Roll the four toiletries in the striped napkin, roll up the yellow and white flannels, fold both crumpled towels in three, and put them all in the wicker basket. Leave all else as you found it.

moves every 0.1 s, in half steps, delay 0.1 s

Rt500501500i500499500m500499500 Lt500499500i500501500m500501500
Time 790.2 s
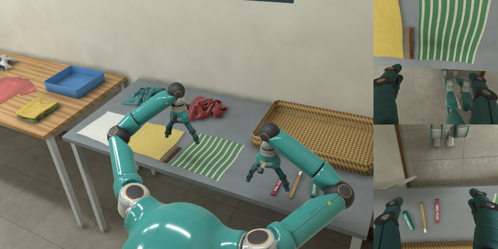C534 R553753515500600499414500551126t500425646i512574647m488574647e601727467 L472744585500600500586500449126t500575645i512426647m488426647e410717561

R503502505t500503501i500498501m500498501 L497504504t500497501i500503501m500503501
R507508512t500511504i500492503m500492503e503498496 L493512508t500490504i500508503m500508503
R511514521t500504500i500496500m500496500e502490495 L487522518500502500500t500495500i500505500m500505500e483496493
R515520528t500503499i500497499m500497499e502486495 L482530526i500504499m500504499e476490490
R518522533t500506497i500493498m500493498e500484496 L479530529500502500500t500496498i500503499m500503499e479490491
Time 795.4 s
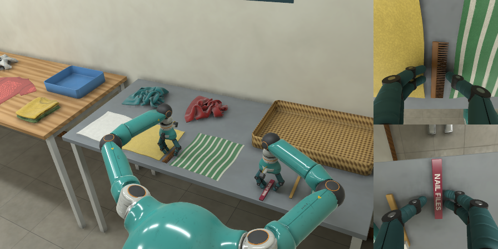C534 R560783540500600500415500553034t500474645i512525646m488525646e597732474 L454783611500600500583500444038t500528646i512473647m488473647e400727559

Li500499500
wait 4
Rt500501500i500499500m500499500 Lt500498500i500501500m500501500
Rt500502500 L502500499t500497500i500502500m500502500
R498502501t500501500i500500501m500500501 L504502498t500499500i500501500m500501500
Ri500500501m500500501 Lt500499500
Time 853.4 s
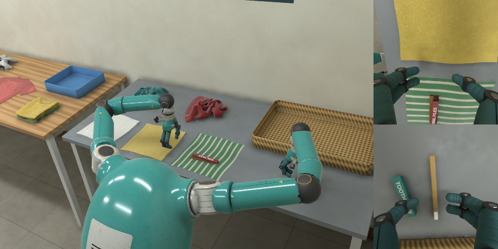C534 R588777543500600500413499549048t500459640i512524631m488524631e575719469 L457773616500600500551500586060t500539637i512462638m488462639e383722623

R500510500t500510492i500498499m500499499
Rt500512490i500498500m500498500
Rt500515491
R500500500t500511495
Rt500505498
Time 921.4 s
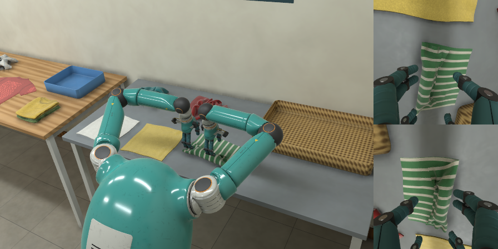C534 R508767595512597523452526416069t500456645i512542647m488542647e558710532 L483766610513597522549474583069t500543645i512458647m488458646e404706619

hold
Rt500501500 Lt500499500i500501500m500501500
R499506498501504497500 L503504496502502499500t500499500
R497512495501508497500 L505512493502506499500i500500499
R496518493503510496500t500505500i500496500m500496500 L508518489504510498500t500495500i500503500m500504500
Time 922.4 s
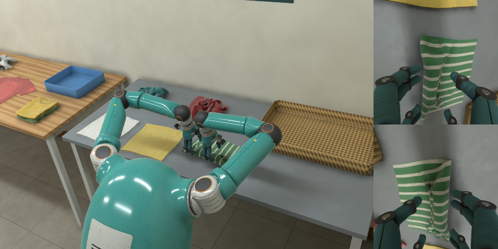C534 R507774592519595524442531424051t500467645i512535646m488535646e557712534 L486773607519595525557469576060t500539645i512462647m488462646e406709620

R500518500 L502518499
R500518500 L501518502
R500518500 L501518502
R500518500 L500518500
R500514500 L500514500
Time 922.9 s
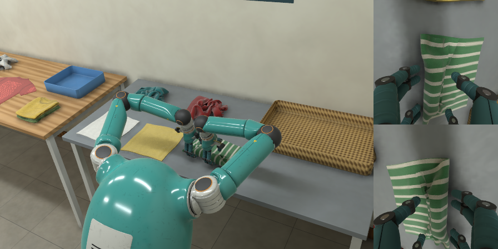C534 R507779592519595525442531424060t500461645i512538647m488538647e557715535 L486778607518595525557469576061t500540645i512462647m488462646e407712621

R500510500 L500510500
hold
L500502500
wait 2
R500502500t500502500i500499500m500499500 Lt500498500i500501500m500501500
Rt500505500i500496500m500496500 L500502500t500495500i500504500m500504500
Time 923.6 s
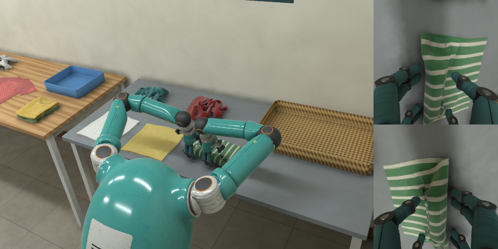C534 R507780592519595525442531424060t500461645i512538647m488538647e558716535 L486780607519595525557469576061t500539645i512462647m488462646e407713621

R499502498i500495500m500495500 L499502498i500505500m500505500
R499502498t500505500i500495500m500495500 L499502498t500495500i500505500m500505500
R499502498t500505500i500495500m500495500 L499502498500502500500t500495500i500505500m500505500
R499502498t500501500i500499500m500499500 Lt500499500i500501500m500501500
Rt500504499i500496499m500496499 Lt500496499i500503499m500503499
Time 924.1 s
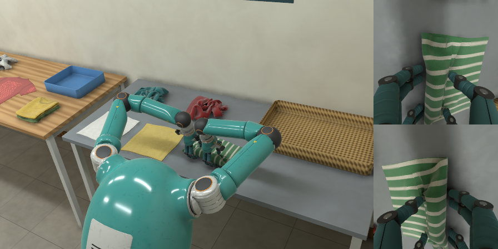C534 R506781591519595525442531424048t500468645i512532647m488532647e558716535 L486780606519595525558469575048t500533646i512468647m488468647e407713621

Rt500501500i500497500m500497500 Lt500498500i500502500m500503500
Rt500503500i500497500m500497500 Lt500497500i500502500m500502500
Ri500498500m500497500 Lt500498500i500503500m500502500
Rm500498500 Li500501500
Rt500505499i500496499m500496499 Lt500495499i500504499m500504499
Rt500501500i500499500m500499500 Lt500499500i500501500m500500501
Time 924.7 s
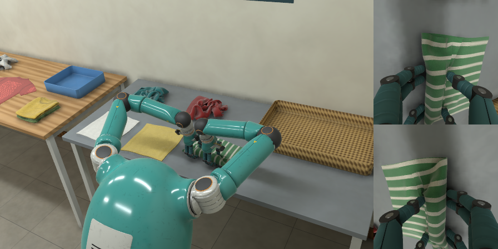C534 R506781591519595525442531424040t500471645i512529646m488528646e558716535 L486780606519595525558469575041t500529645i512471646m488471646e407713621

Rt500504500i500497500m500497500 Lt500497500i500503500m500502500
Rt500500501i500500501m500499500 Lm500502501
Rt500504500i500497500m500497500 Lt500499500i500501500m500501500
Rt500507498i500494499m500494499 Lt500496499i500503499m500504499
Rt500509498i500493499m500493499 Lt500492498i500506499m500506498
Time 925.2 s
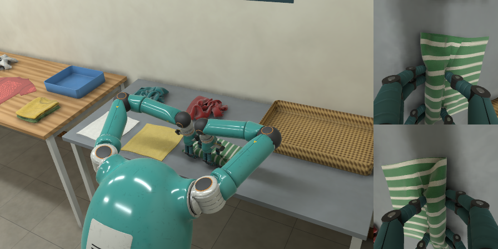C534 R506781591519595525442531424032t500476645i512525646m488525646e558716535 L486780606519595525558469575036t500526645i512474646m488473646e407713621

Rt500507498i500493499m500493499 Lt500492498i500506499m500506499
Rt500505499i500495499m500494499 Li500506499m500505499
Rt500504499i500495499m500495499 L500502500t500494499i500506499m500505500
Rt500504499m500495499
R500502500 Lt500493499i500506499
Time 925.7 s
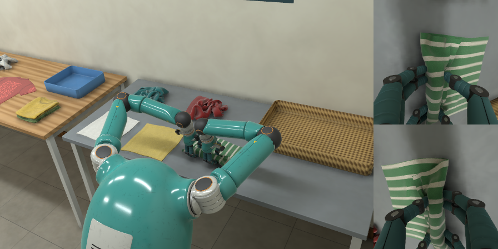C534 R506781591519595525442531424019t500482643i512518645m488519646e558716535 L486780606519595525558469575029t500523645i512476646m488477646e407713621

Rt500504499i500497499 Li500506499m500505499
hold
Rt500505499m500495499 Lt500492498i500507499
Ri500497499
hold
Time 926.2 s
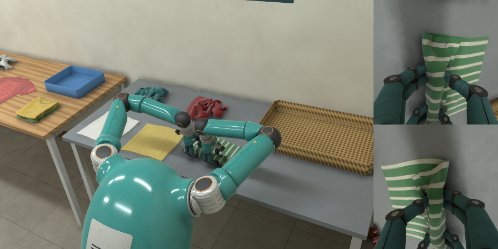C534 R506781591519595525442531424019t500483644i512518645m488519646e558716535 L486780606519595525558469575029t500523645i512476646m488478646e407713621

R501500502i500496500m500494499
hold
hold
R500500500t500506499i500496499m500493498
Ri500495499
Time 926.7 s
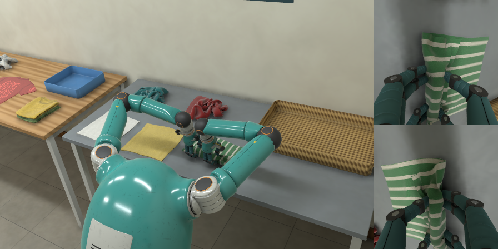C534 R506781591519595525442531424019t500483644i512518646m488519647e558716535 L486780606519595525558469575029t500523645i512476647m488478646e407713621

hold
Rt500507498m500492498
Ri500495498
hold
hold
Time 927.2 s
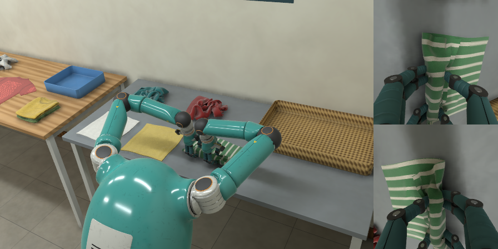C534 R506781591519595525442531424018t500483645i512517646m488519647e558716535 L486780606519595525558469575029t500523645i512476647m488478646e407713621

hold
Ri500495499
hold
hold
hold
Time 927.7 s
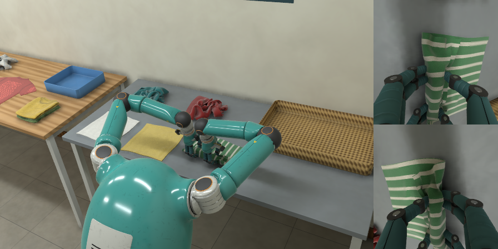C534 R506781591519595525442531424018t500483645i512517646m488519647e558716535 L486780606519595525558469575029t500523645i512476647m488478646e407713621

hold
hold
hold
hold
hold
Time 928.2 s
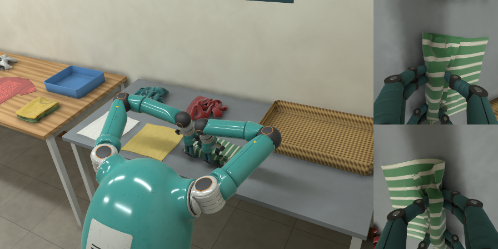C534 R506781591519595525442531424018t500483645i512517646m488519647e558716535 L486780606519595525558469575029t500523645i512476647m488478646e407713621

hold
hold
hold
hold
hold
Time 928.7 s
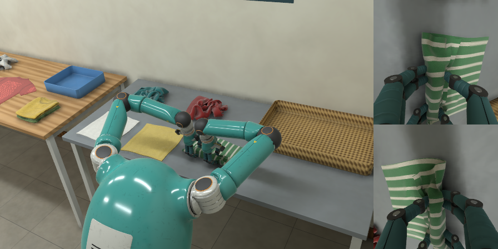C534 R506781591519595525442531424018t500483645i512517646m488519647e558716535 L486780606519595525558469575029t500523645i512476647m488478646e407713621

hold
hold
hold
hold
hold
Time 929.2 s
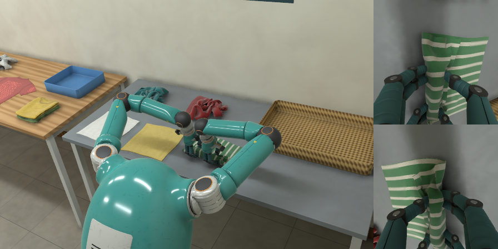C534 R506781591519595525442531424018t500483645i512517646m488519647e558716535 L486780606519595525558469575029t500523645i512476647m488478646e407713621

hold
hold
hold
hold
hold
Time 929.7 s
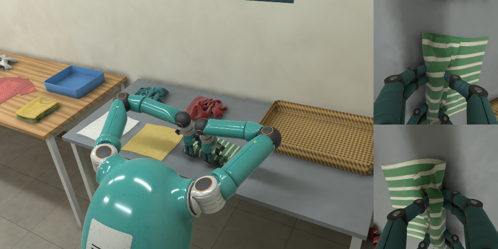C534 R506781591519595525442531424018t500483645i512517646m488519647e558716535 L486780606519595525558469575029t500523645i512476647m488478646e407713621

hold
hold
hold
hold
hold
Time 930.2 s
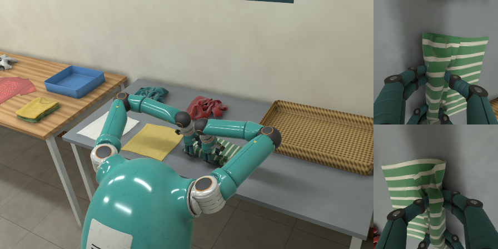C534 R506781591519595525442531424018t500483645i512517646m488519647e558716535 L486780606519595525558469575029t500523645i512476647m488478646e407713621

hold
hold
hold
hold
hold
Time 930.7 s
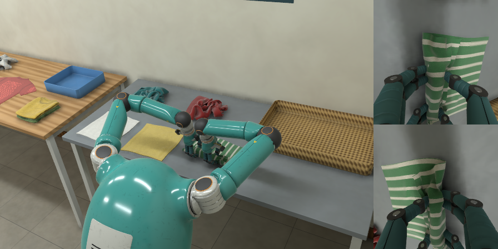C534 R506781591519595525442531424018t500483645i512517646m488519647e558716535 L486780606519595525558469575029t500523645i512476647m488478646e407713621

Lm500505499
Rt500506498m500493498 Lt500493498i500506498m500504499
Rt500502499i500499499m500496498 Lt500498499i500502499m500501499
Rt500498500i500502500m500500499 Lt500503500i500499500m500497500
Rt500496501i500503501m500501500 Lt500504500i500498500m500496500
Ri500503501 Lt500504501m500496501
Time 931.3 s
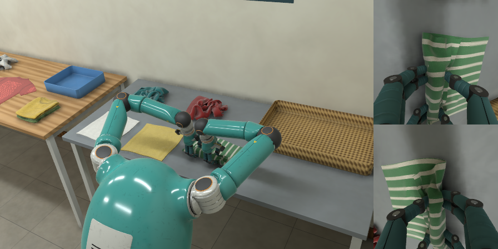C534 R506781591519595525442531424020t500481645i512518646m488519646e558716535 L486780606519595525558469575032t500525645i512476646m488477646e407713621

Li500498501
Lt500503500i500497500m500497500
Li500497500
Lm500498500
hold
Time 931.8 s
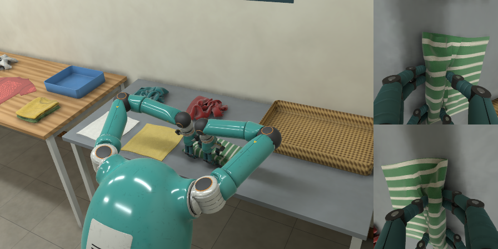C534 R506781591519595525442531424024t500479646i512520647m488520647e558716535 L486781606519595525558469575040t500529645i512472647m488472646e407713621

hold
hold
hold
hold
hold
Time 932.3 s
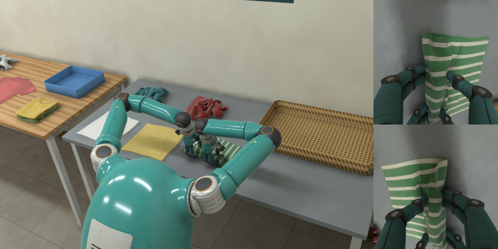C534 R506781591519595525442531424024t500479646i512520647m488520647e558716535 L486781606519595525558469575041t500530645i512472647m488472647e407713621

hold
hold
hold
hold
hold
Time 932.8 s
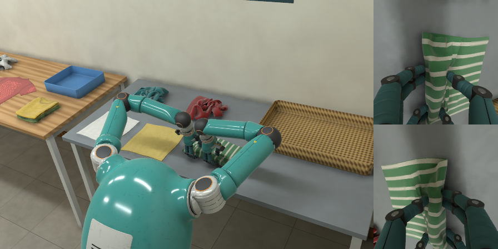C534 R506781591519595525442531424024t500479646i512520647m488520647e558716535 L486781606519595525558469575041t500530645i512472647m488472647e407713621

hold
Rt500502499i500498499m500499499 Li500501500m500501500
Rt500504499i500496499m500497499 Lt500497500i500503500m500503500
Lt500499500i500501500m500501500
Lt500497500i500502500m500502500
Li500502500m500502500
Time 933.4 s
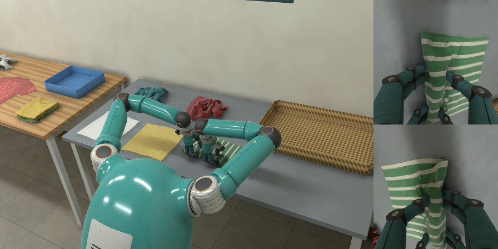C534 R506781591519595525442531424020t500481645i512517646m488518646e558716535 L486781606519595525558469575038t500528645i512473647m488473647e407713621

Rt500502500m500498500 Lt500498500
hold
Lt500497500i500502500m500502500
Rt500503499m500497499
Ri500498499 Lt500497500i500502500m500502500
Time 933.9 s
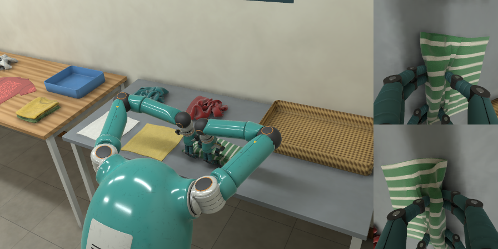C534 R506781591519595525442531424019t500482645i512517646m488519647e558716535 L486781606519595525558469575033t500525645i512475646m488476646e407713621

Lt500497499i500503499m500502499
Lm500502499
Lt500497499
Ri500499500
Li500502500
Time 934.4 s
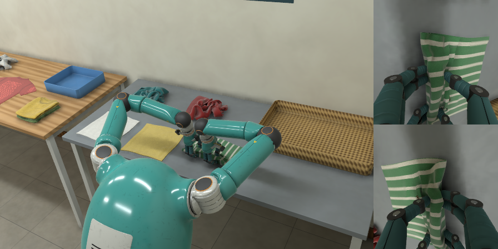C534 R506781591519595525442531424018t500482645i512517646m488518646e558716535 L486780606519595525558469575029t500524645i512477646m488478646e407713621

hold
hold
R500498500494500506500 L500500500495500503500
R501498502489500508500 L501498502489500508500e505492497
R502496504483500514500e503498496 L502496504483498514500
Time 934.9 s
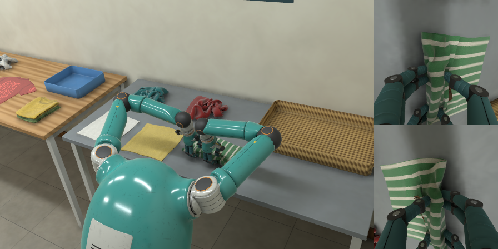C534 R506781591517596522442527424018t500482645i512517646m488519646e558716535 L486781606517596522558472576029t500523645i512477646m488478646e408712621

R501494502477500517500 L502494504477500517500
R502492504476500520500 L502494504476500518500
R502496504476500520500 L502496504476500518500
R504496503476500520500 L502496504476500518500
R502494504476498520500 L502496504476500518500
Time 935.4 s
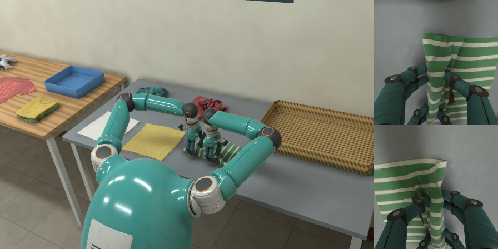C534 R507780592501600501439502421018t500482645i512517646m488518646e558718536 L486779607502600501561498580029t500523645i512477646m488478646e413714620

R502496504476498518500 L502498504476500518500
R502498504476500518500 L503498501474500519500
R502498504476500518500 L503498501474500519500
R502498504476500518500 L502498504476500520500
R502498504476500520500e486516517 L502500504478500519500
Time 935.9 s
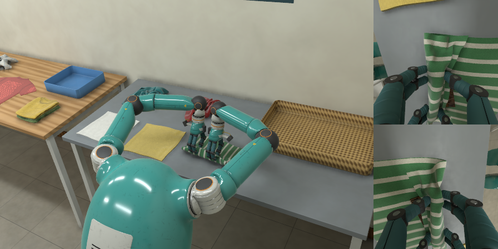C534 R507779592484596478442473423018t500482645i512517646m488518646e555723540 L486778607484596478558527577029t500523645i512477646m488478646e422719619

R502500504476500520500 L502500504476500518500
R505502504476500518500 L504500503476500518500
R505502504476500518500 L502502504476500518500
R502500504476500518500 L502504504476500520500e549520478
R502502504477500517500 L501504502476500520500e554514473
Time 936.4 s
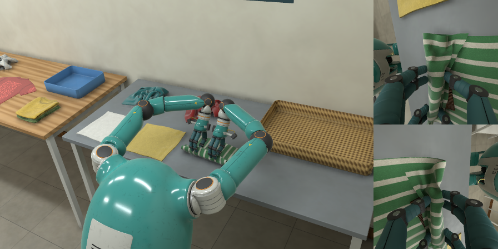C534 R507779592467585458449447433018t500482645i512517646m488518646e549729546 L487778607469585457551553567028t500523645i512477646m488478646e434725615

R504504503481500515500 L503502501481500515500e549506473
R503502501485500510500 L500502500485502510500e538502477
R500502500490498507500 L499504498489502508500m500501501e532496478
Ri500499500 Lt500499500i500501500
Li500501500m500501500
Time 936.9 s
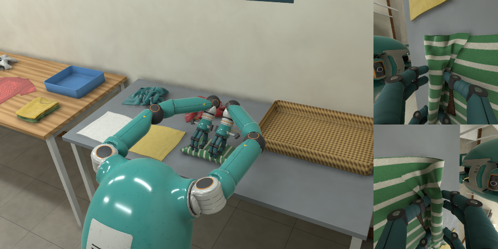C534 R507779592459574446456432441019t500482645i512516646m488519646e545733550 L487779607459573445545568558026t500521644i512478646m488478646e443725609

Rt500502500m500496500 Li500502500m500502500
Rm500498500 Lt500499501
Rt500503499 Lt500499500
Rt500504499i500498500m500497499 Li500501500m500501500
Lt500499500i500502500m500502500
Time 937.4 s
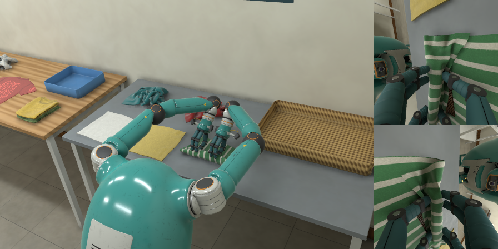C534 R507779592459574446456433441019t500482645i512516646m488519647e545733550 L487779607459573446545568558023t500520645i512480646m488480646e443725609

hold
hold
Lt500499500
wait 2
R499500498m500496499 Lt500500501
R498500496 L498500496 B502500500
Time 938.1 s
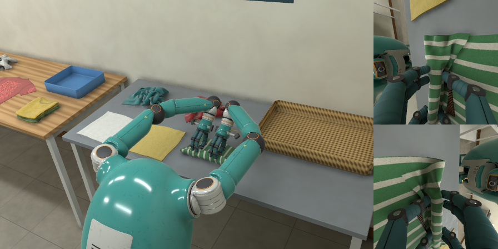C534 R507779592459574446456433441018t500482646i512516646m488519647e545733550 L487779607459573446545568558021t500519645i512481646m488482646e443725609

R496502493 L495500491 B504500500
R494502489 L494500489 B507500500
R491500484 L492500486 B509500500
R490500481 L490500481 B511500500
R486500478 L486500478 B513500500
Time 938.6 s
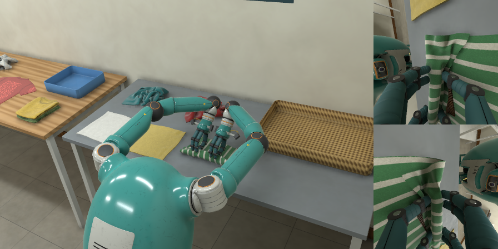C534 R507779592459574447456433441018t500482646i512516646m488519647e550733550 L487779607459573446545568558021t500519646i512482646m488482646e441723615

R485500476 L486500478 B514500500
R487500475 L487502475 B515500500
R486500474 L486502474 B515500500
R486500474 L486500474 B515500500
R485500476e512496489 L487500475 B514500500
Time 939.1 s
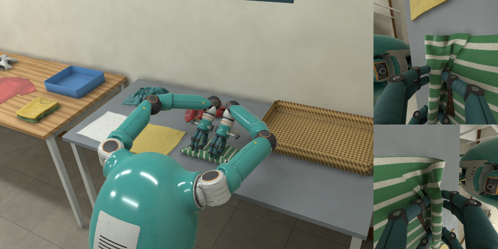C534 R507779592459574447456433441018t500482646i512516646m488519647e559734553 L487779607459573446545568558020t500519645i512482646m488481646e439720625

R488500477e512494489 L486500478 B514500500
R489500479e510496490 L489500479 B512500500
R490500482 L490500482 B510500500
R492498486 L492500486 B508500500
R493500490 L494500489 B506500500
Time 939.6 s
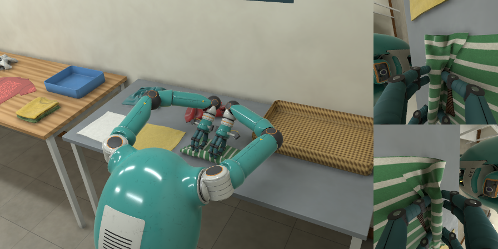C534 R507779592459574447456433441018t500482646i512516646m488519647e565733556 L487779607459573446545568558020t500519645i512482646m488481646e438719631

L497500495
R499500498
hold
hold
hold
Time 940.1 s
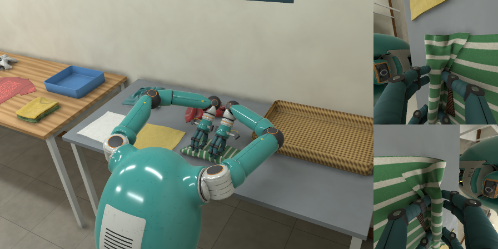C534 R507779592459574447456433441018t500482646i512516646m488519647e565733556 L487779607459573446545568558020t500519646i512482646m488481646e438718632

hold
R501500502 L501500502
R503500505 L502500504
R505498509498500501500 L506500506t500501500
R507498510 L507498508498500501500t500502500i500498500m500499500
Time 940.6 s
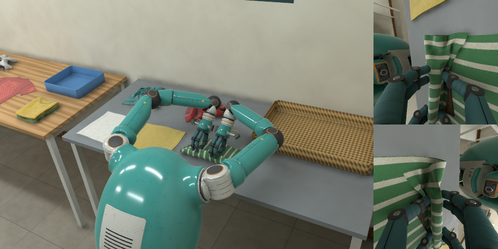C534 R508779593459573446456432441018t500482646i512516646m488519647e565733557 L487779608459573446545568558020t500519646i512482646m488481646e439719632

R507498510498500501500 L507498508t500503500m500498500
R507500510496500502500 L507498508498500501500i500497500
R507500510 L505500509
R508502511 L505500509499500503500
R508502511498500501500 L507500508
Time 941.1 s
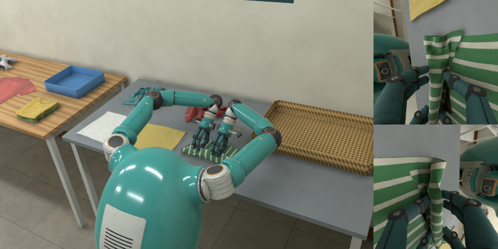C534 R510779596458572445457431442018t500482646i512515646m488519647e563734558 L489778610458572445544570557026t500522646i512479646m488480646e441720631

R507502510 L506502506
R507502510 L506502506498500501500
R507504510t500504499 L507502508
R505504509498500501500 L506502506
R503502505 L503502505
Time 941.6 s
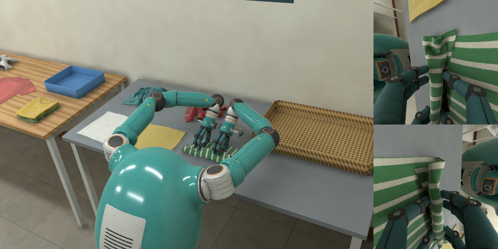C534 R512780598457571444458429443018t500482646i512515646m488519647e561735560 L490779612457571444543571556026t500522646i512479646m488480646e443721630

R502500504
hold
hold
hold
hold
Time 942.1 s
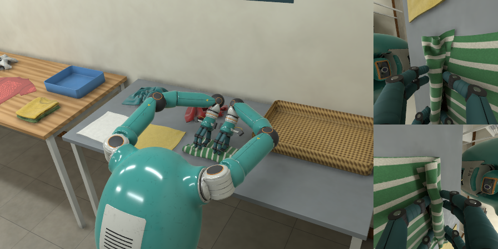C534 R512780599457571444458429444018t500482646i512515646m488519647e561735560 L491779612457571444543570557026t500522646i512479646m488480646e444722630

hold
hold
hold
hold
hold
